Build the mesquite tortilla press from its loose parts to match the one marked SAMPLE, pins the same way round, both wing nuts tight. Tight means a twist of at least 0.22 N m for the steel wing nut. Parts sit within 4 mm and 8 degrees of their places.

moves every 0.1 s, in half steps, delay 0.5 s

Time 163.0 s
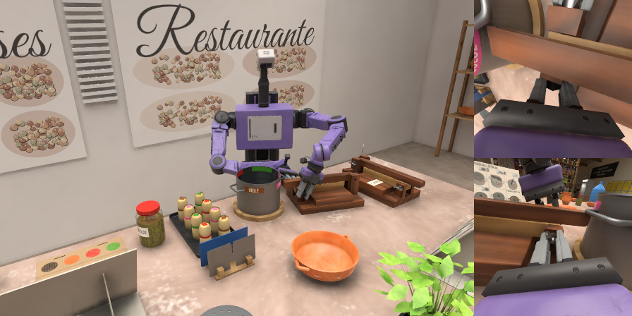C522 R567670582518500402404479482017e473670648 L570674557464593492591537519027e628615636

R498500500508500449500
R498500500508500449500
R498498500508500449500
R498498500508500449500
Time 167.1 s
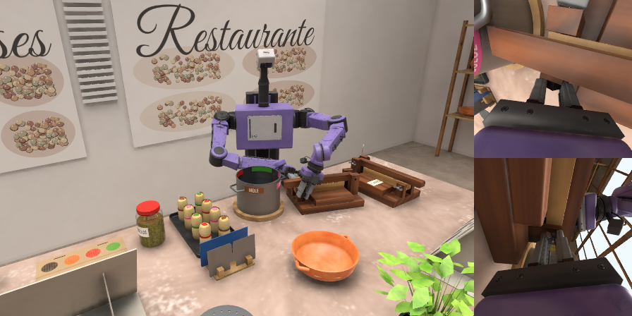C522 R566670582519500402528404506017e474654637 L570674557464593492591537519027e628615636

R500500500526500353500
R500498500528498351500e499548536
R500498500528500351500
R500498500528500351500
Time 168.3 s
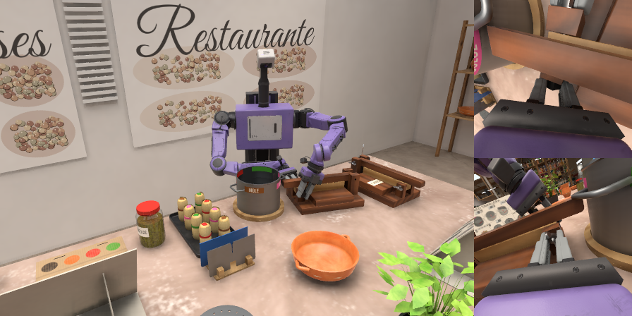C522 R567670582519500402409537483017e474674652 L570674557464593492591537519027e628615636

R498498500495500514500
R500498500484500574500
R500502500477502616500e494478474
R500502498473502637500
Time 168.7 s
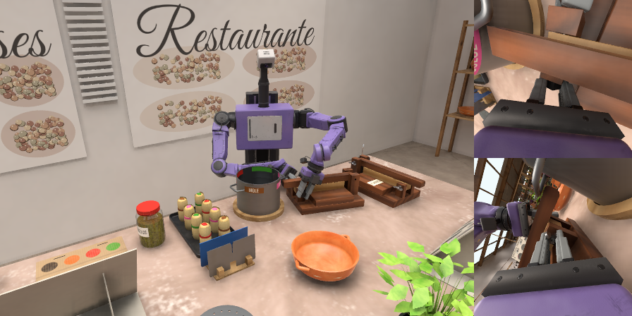C522 R567670582519501402457590492017e475679657 L570674557464593492591537519027e628615636

R500502498472502645500
R500502498472500647500e491468469
R500502498472500647500
R500502500472500647500
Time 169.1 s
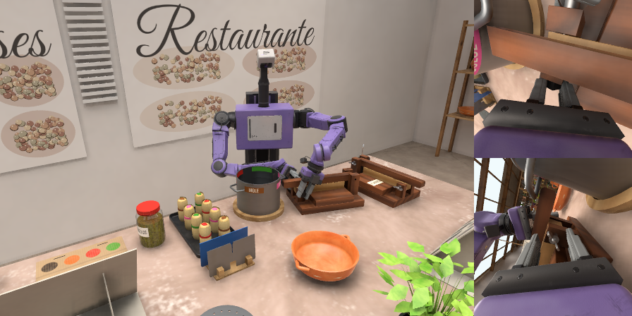C522 R566670582519500402448584490052e475678656 L570674557464593492591537519027e628615636

R500500500472500649500e495462468
R500500500472502649500
R500500500472502649500
R500500498472502649500e499456468
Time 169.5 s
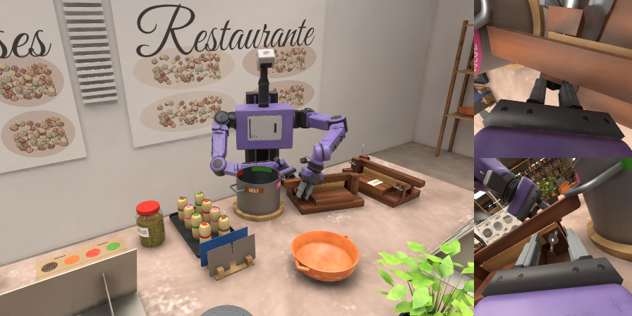C522 R566670582519499402403515482052e474673650 L570674557464593492591537519027e628615636

R500500498472500649500
R498500498472500649500
R500500500472500649500e502450470
R498500500473502641500
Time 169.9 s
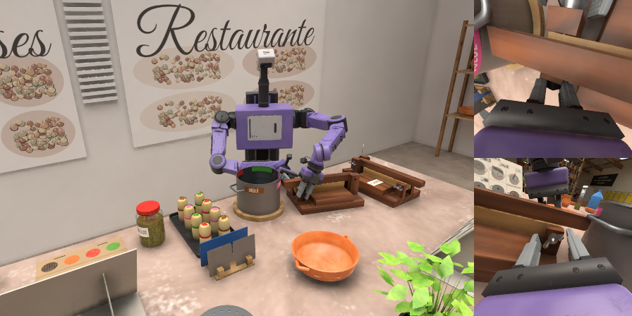C522 R567670582519499402421441485052e473667645 L570674557464593492591537519027e628615636

R500500500480502604500
R500500498489500563500
hold
R500500500499500510460
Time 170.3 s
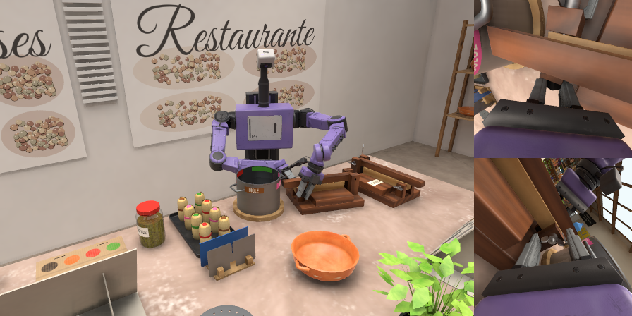C522 R567670582519499402476403496052e473661641 L570674557464593492591537519027e628615636

R500500500500500502460
R500500500500500500460
hold
R500500500500500500460
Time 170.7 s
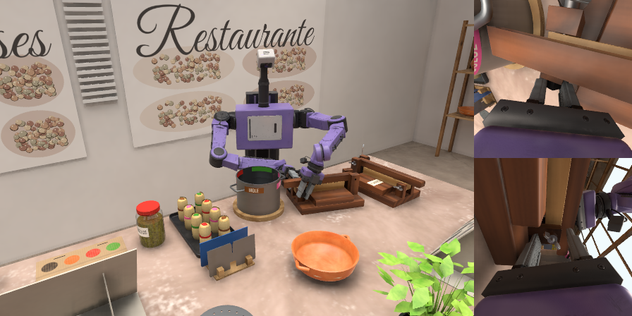C522 R566670582519499402530405506052e474654638 L570674557464593492591537519027e628615636

R500500500500500500482
R500498500502500494500
R500498500507500457500
R500498500515500414500e495536518
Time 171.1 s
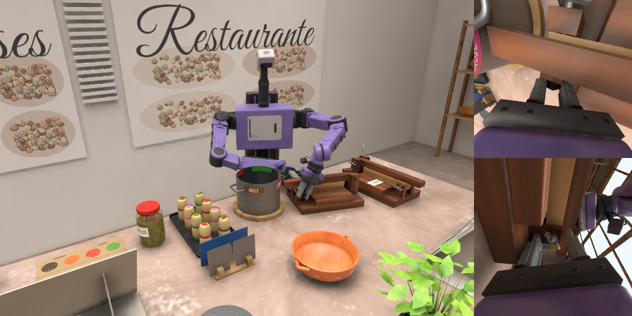C522 R566670582519500402531405506032e474654638 L570674557464593492591537519027e628615636

R500498500522500380500
R500498500525500362500e495556533
R500498500526500355500
R500498500526500353500
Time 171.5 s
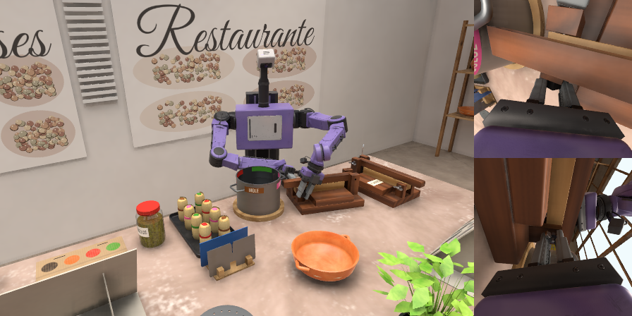C522 R566670582519500402530405506017e474654638 L570674557464593492591537519027e628615636

R500498500526500351500e501548534
R500498500526500351500
R500498500526500351500e505546538
R500498500526500351500
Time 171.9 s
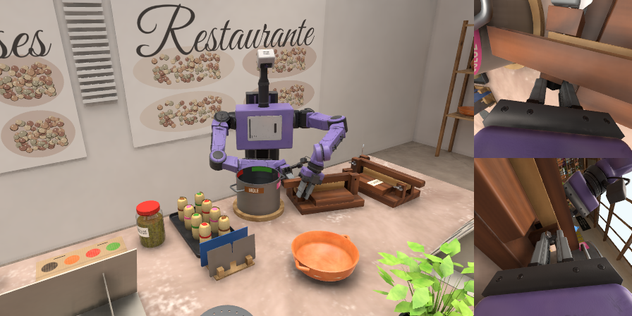C522 R566670582519500402463407493017e473662642 L570674557464593492591537519027e628615636

R500498500528500351500e507542538
R500498500528500351500
R500498500528500351500
R500498500528500351500e509534535
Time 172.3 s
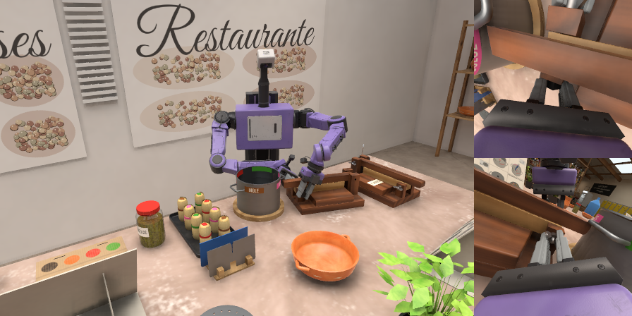C522 R566670582519500402410460483017e473669647 L570674557464593492591537519027e628615636

R498498500528500351500
R498498500526500357500
R498498500519502394500
R498498500509502443535
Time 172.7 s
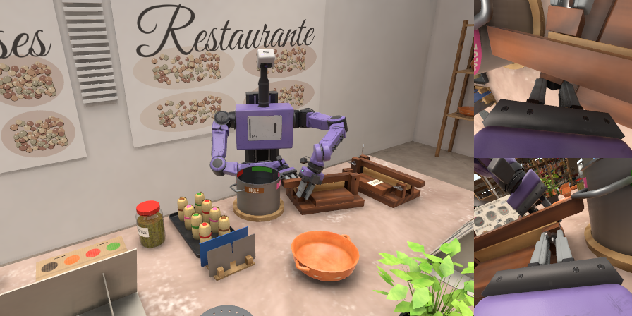C522 R567670582519500402406528482017e474673651 L570674557464593492591537519027e628615636

R498498500497502512500e502502500
R500502500486500569500
R500502500483500588500
R500502500485500582500
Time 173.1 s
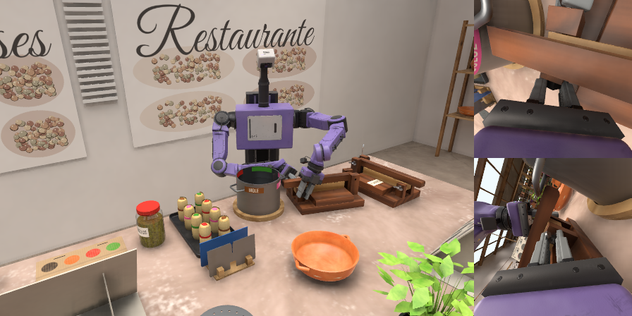C522 R567670582519500402457590492017e475679657 L570674557464593492591537519027e628615636

R500502500487500565500
R500500500490500555500e497492490
R500500500490500551500
R500500500490500553500
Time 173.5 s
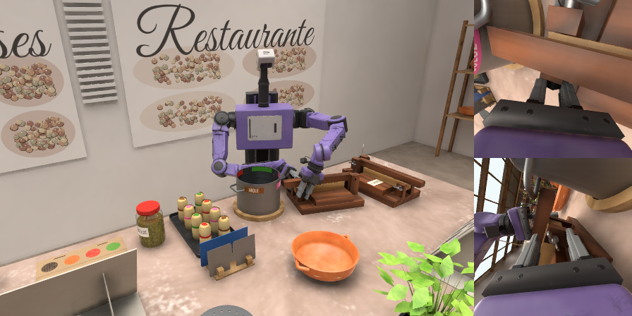C522 R566670582519500402449585490052e475679657 L570674557464593492591537519027e628615636

R500500500484500578500
R500500498480500604500e496476476
R500500498474502629500
R500500498473502641500
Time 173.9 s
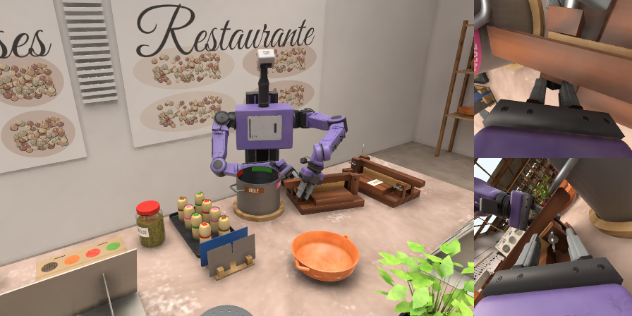C522 R566670582519500402420558485052e474676653 L570674557464593492591537519027e628615636

R500500500472502647500e495462468
R500500500472500649500
R500502500472500649500e498460470
R500500498472500649500
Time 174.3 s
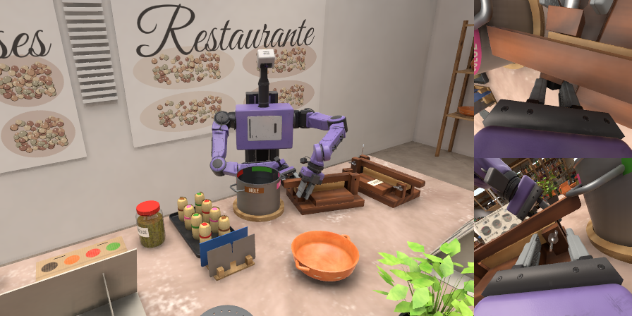C522 R566670582519500402403514481052e473673650 L570674557464593492591537519027e628615636

R500500498472502647500
R500500498472502647500e501450468
R500500500472502647500
R500500500473500641500e504452474
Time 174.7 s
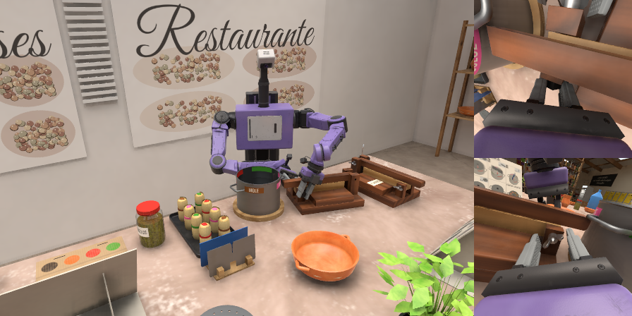C522 R566670582519499402415449484052e473668647 L570674557464593492591537519027e628615636

R500500500481500606500
R500500498489500565500
hold
R500500500499500510460
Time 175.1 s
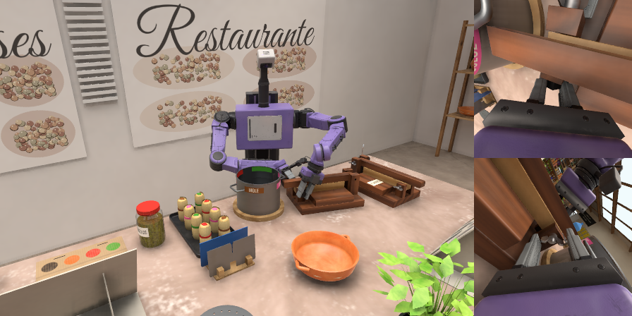C522 R567670582519499402485401498052e473659640 L570674557464593492591537519027e628615636

R500500500500500502460
R500500500500500500465
hold
hold
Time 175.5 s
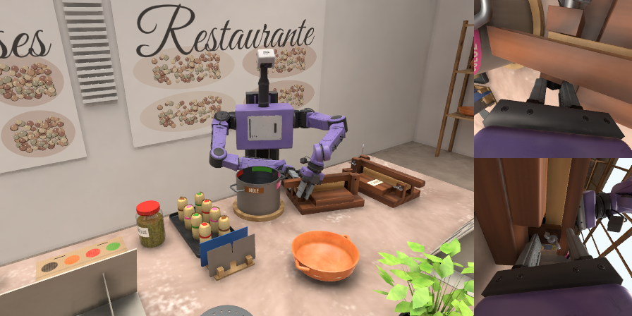C522 R566670582519499402529404507052e473655638 L570674557464593492591537519027e628615636

hold
R500498500509500457500
R500498500517500414500e495534518
R500498500524500376500
R500498500527500359500
R500500500499500510500e500496498 L500500500500500502500
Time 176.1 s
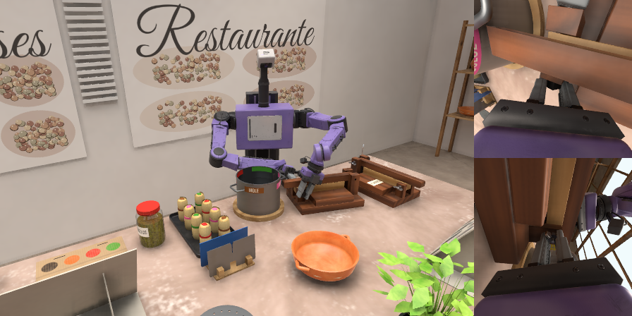C522 R566670582519499402531405507017e473654638 L570674557464593492591537519027e628615636

hold
hold
hold
hold
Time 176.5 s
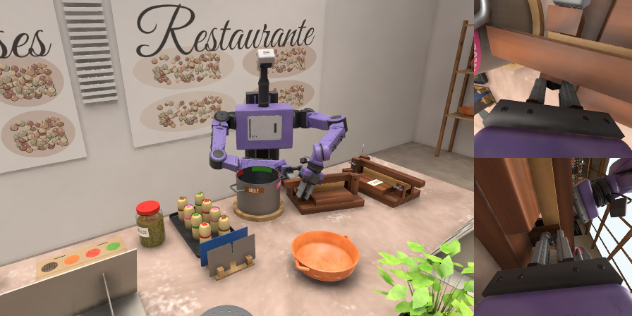C522 R566670582519500402493400499018e473658640 L570674557465593492592535519029e628615636

R500502500502500496500
R500502500504500480500
R500502500506500469500
R500502500507500467500
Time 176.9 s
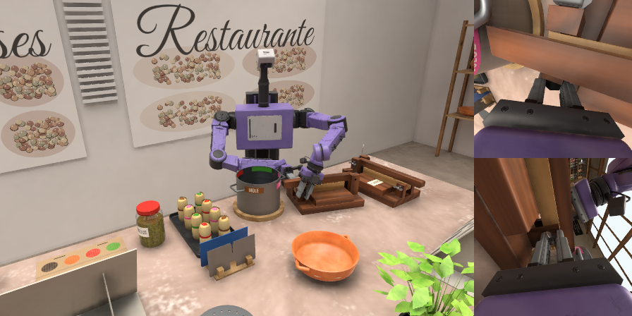C522 R566670582519500402503400501017e473658639 L570674557464593491591537519030e628615636

hold
R500502500503500486500
hold
hold
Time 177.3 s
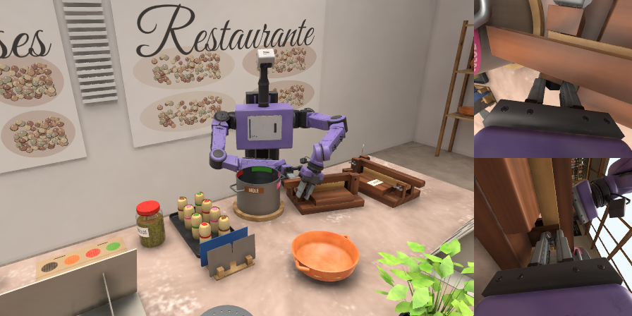C522 R566670582519500402498400500017e473658640 L570674557464593491591537519030e628615636

hold
hold
R500502500501500492500
R500502500503500484500
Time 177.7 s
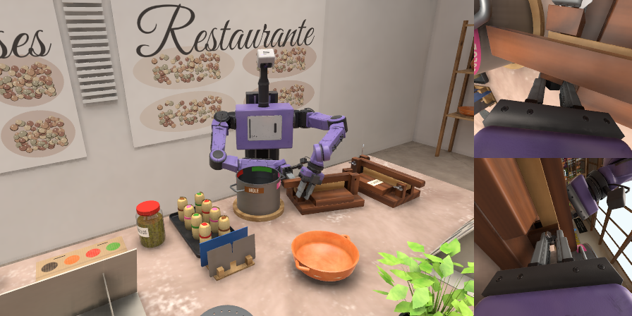C522 R566670582519500402488401498017e473659640 L570674557464593491591537519030e628615636

R500502500504500480500
R500502500504500480500
R500502500505500484500
hold
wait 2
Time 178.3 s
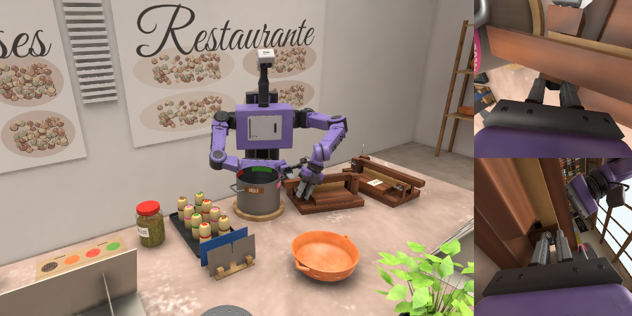C522 R566670582519500402485401497017e473659640 L570674557464593491591537519030e628615636

hold
R500502500502500496533 L500498500500500502520
hold
hold
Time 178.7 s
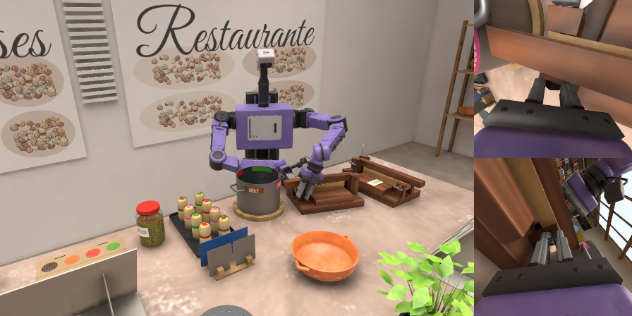C522 R567670582519500402478402496017e473660641 L570674557465593492591536519030e628615636

hold
R498500502 L500498500
R497500512 L504488502
R494498529e493510507 L512472503
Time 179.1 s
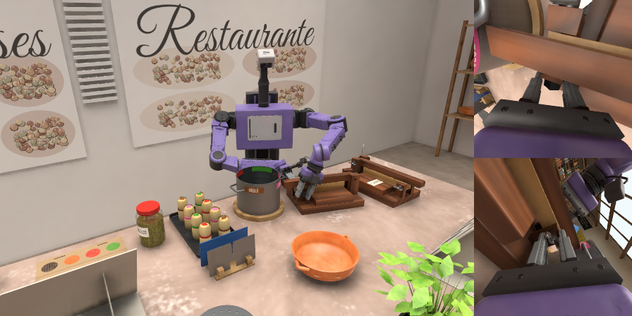C522 R567670582519500402477403496040e473660641 L570674557465593492591536519051e628615636

R490486553e487512509 L526446502500496500500
R486466571500500498500 L542424499500488500500
R485428561 L557422487498474502500
R485394535502502494500 L570430474498462502500
R476378504505504484500e485468483 L579442465498452502500
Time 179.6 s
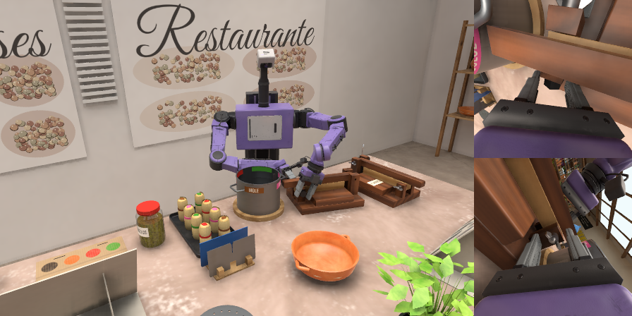C522 R566670583519500402476403495050e472660641 L571673557464593492591537519050e628614636

R464378481510504473500e477470486 L583450461498448502500
R451398466513506463500 L583452463498444502500
R440414459514506455500 L583454465500444502500
R434430457516508451500 L586454471500444504500
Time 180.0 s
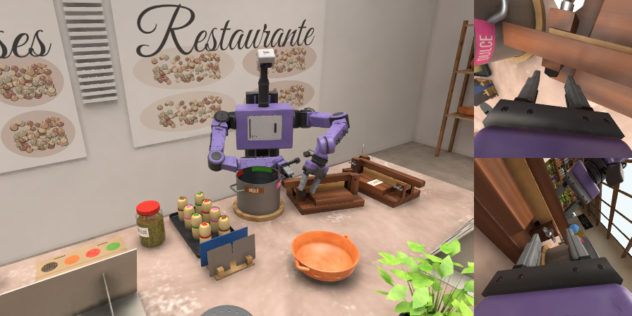C522 R565666591520500402476403495050e470661642 L575664557465593490590537523050e631611638

R430438456516510449500 L588456475502444504500
R426444456518512450500e459498509 L589458479502444504500
R420448456518514452500e461500511 L591458483504444504500
R410450459520516454500e459498513 L591460487504446506500
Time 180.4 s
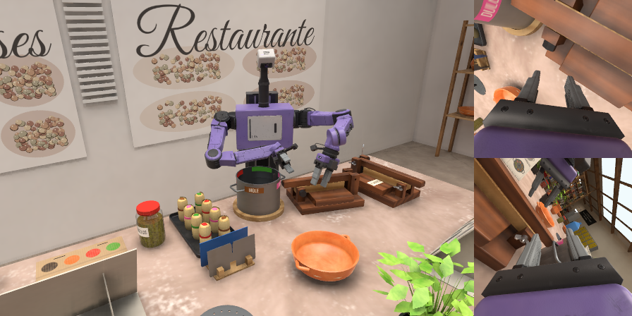C522 R560649590518502402465407492050e467656640 L587656551467592480581538545050e635608641

R403452462520520454500e459494511 L589462489504446506500
R395454464522524456500e461490509 L592464492502444506500
R389458469523526458500e461488509 L590468495502444506500
R385462473525528462500e462484507 L592468498502444506500
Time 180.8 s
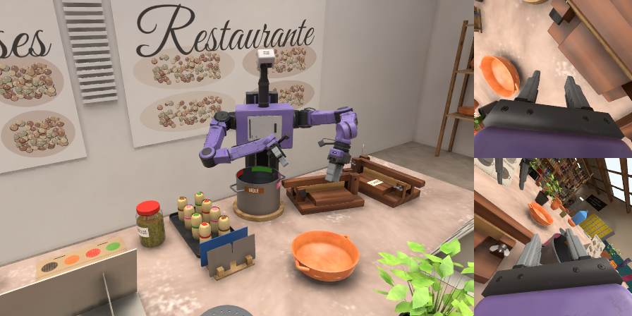C522 R550639584514507401442420486050e461655640 L600650547473592472563539567050e638605643

R384466479525530462500 L592470500505444508500
R384472485525530464500 L591472503505446508500
R385476491525532464500e452466508 L591474505505446508500
R385482497525532466500e441448511 L589476509503446508500
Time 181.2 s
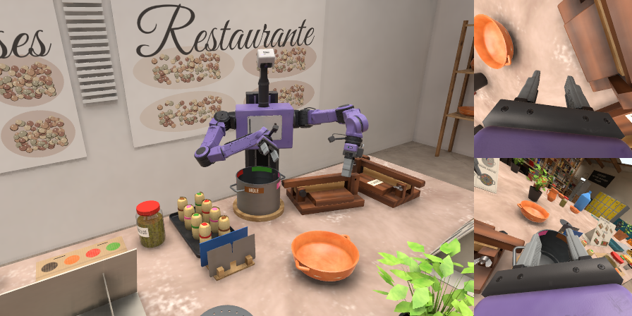C522 R536632577508515401423438485050e455654642 L614644545479592467541539583050e640603645

R386486501525534466500e429436516 L589478511503444508500
R386490509525534466500e426426522 L590480515503444508500
R387494515527536466500e426426528 L590484517503444508503
R388498523527536468500e431428534 L588486519503446510500
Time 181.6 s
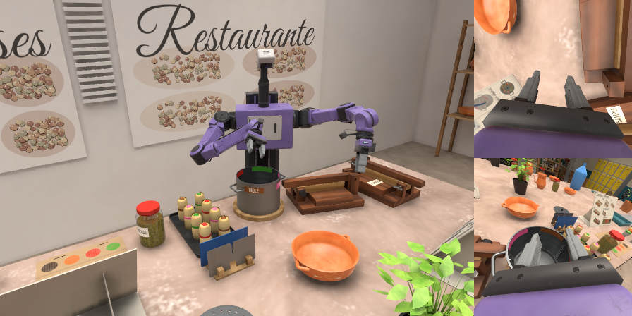C522 R517626574497529404409459491050e447651644 L630639545486592463510538592050e643601648

R390502529528538470500e431430540 L586488523503446510500
R393506537526538470500e434434548 L586492525503446510500
R397508541526538470500e438438551 L587494529503446510500
R403510542526538472500e442450553 L585496531503446510500
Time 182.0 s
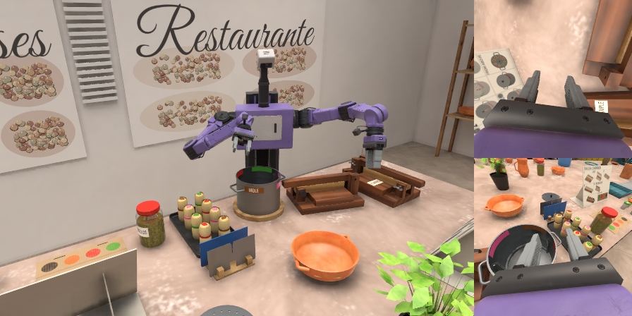C522 R500624574487542410403476503050e436641646 L643635546493592462482536591050e646600650

R411510541524534474500e454452550 L583498533503444510504
R429508534520528480500e461466543 L583502535503444512500
R448506524515520485500e475472532 L581506537503446512503
R469504515 L580510542505446512500
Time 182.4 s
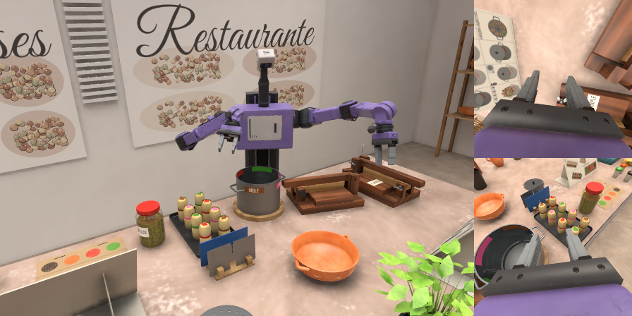C522 R484624578479557420402491519050e426631653 L656634550499593462455533583053e648599653

R485502507 L580512546505446512500
L578514548505446510500
L576516550505446510500
L573518552505446512500
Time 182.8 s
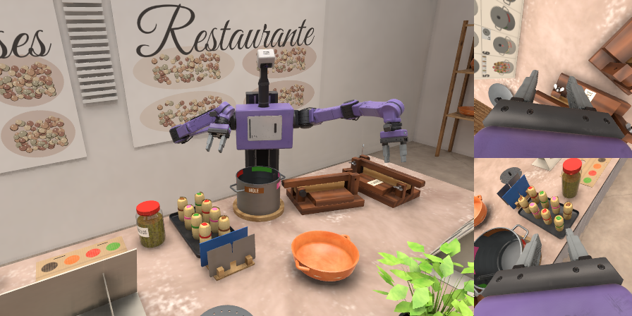C522 R472626583475567430406500534050e420626659 L667633554504593464434530569057e650600655

L571522554505446512500
L569524557505446512500
L567528559505446512500
L565530563507446511500
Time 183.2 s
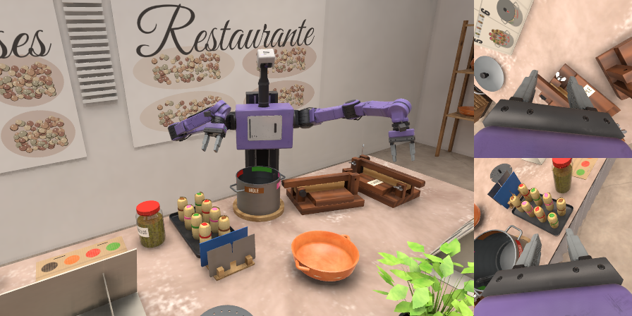C522 R468626585474571434408502538050e418624661 L681635561508594468414523545059e654600658

L561532563507446511500
L560536565507446511500
L558538568507446511500
L556540570507446511500
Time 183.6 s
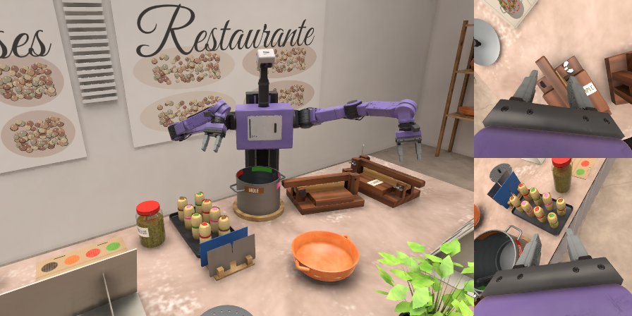C522 R468626585474571434408502538050e418624661 L690638568511596472404517523059e657601661

L554540570507446511500
L550542572507446511500
L548544572507446511500
L546546574507446511500
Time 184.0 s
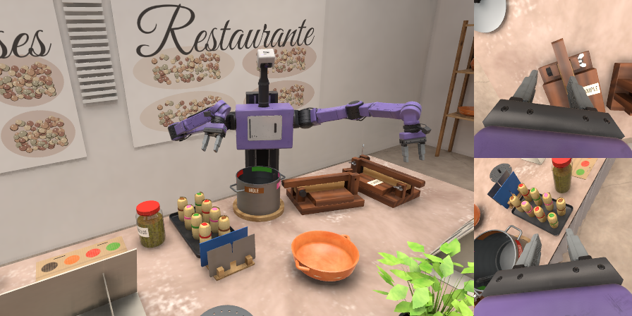C522 R468626585474571434408502538050e418624661 L701644579512597479401510492059e661604666

L544548575509446511500
L540548575509446511500
L538548575509446511500
L536548575509446511500
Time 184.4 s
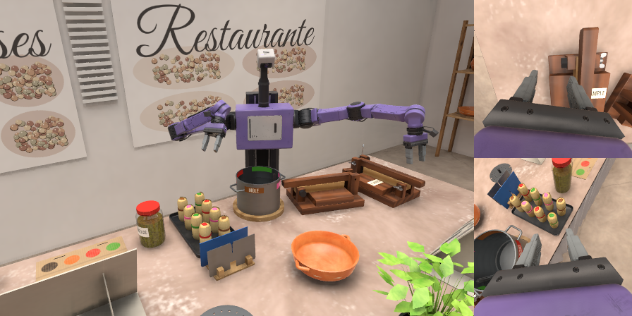C522 R468626585474571434408502538050e418624661 L709650589510598486406505465059e665607671

L534550575509446511500
L532558574509446511500
L530564568509450509500
L522576552507462507500
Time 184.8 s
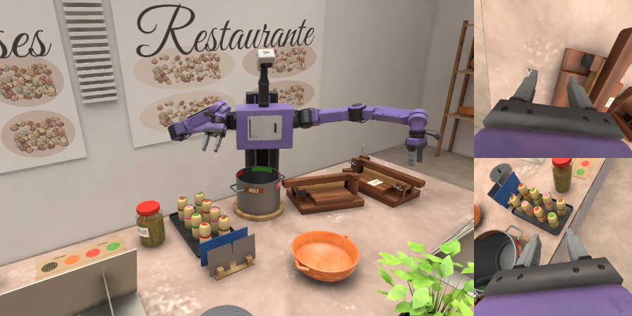C522 R468626585474571434408502538050e418624661 L715656599508599492418502443059e667609675

L515580533
L507572515
L502556506
hold
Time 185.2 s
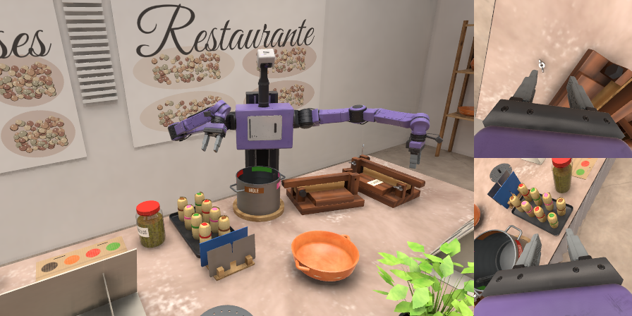C522 R468626585474571434408502538050e418624661 L721665612503600498440500420059e670614680

L500516502
hold
hold
hold
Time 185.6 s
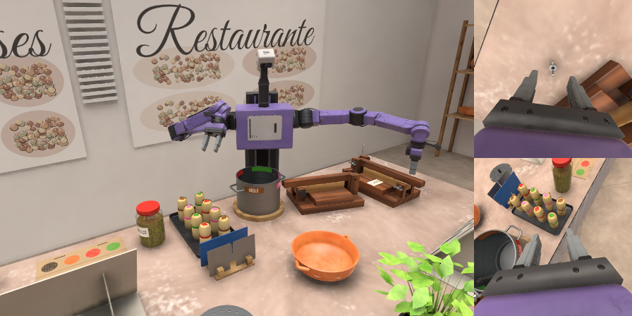C522 R468626585474571434408502538050e418624661 L723675617500600501450501413059e670616682

L500504500500494500500
L500510500500488500500
L500520498500478500500
L500528498498470500500
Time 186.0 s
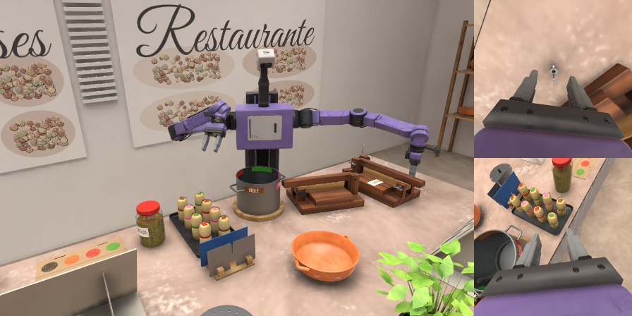C522 R468626585474571434408502538050e418624661 L723679617500600501451501413059e671618682

L498538498498470500500
L500544500498474500500
L498542500
L500536500
L500522500500496500500
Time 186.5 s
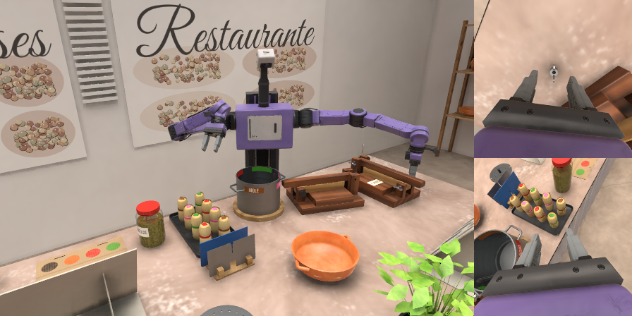C522 R468626585474571434408502538050e418624661 L723680617500600501455501411059e670618681

hold
hold
L500502500500500500460
L500500500500500500460
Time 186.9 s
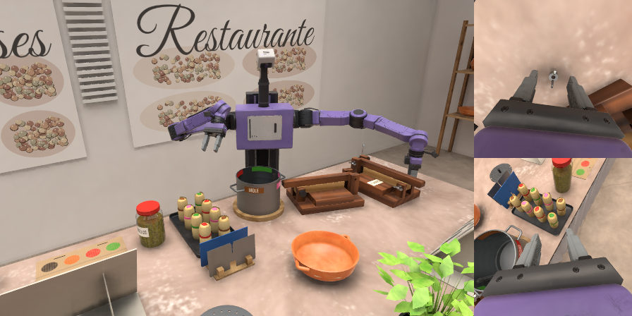C522 R468626585474571434408502538050e418624661 L723686617500600500468500405059e670619681

L500500500500500500460
hold
hold
hold
